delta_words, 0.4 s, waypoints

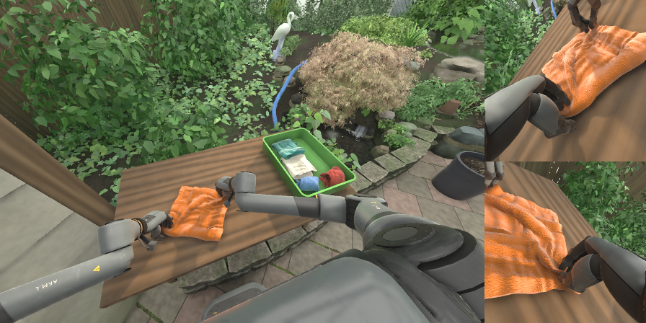R -82 656 393, -2 100 2, -73 -3 69, 1, tips 19 42 122, 25 60 124, 6 59 124, -13 54 121. L -307 654 232, -2 100 -9, -19 -10 -98, 30, tips 17 -23 124, 26 -70 125, 6 -70 125, -15 -70 121. Base. Camera 680, 0 73 68, 100 0 0

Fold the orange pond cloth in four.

R right 0 close 1t501519492i499487495m500493497r500500500 L left 2 up 23 near 2 tipaway 1 cw 1 open 5t500502500i500498500m500498500r500498500 B500500500
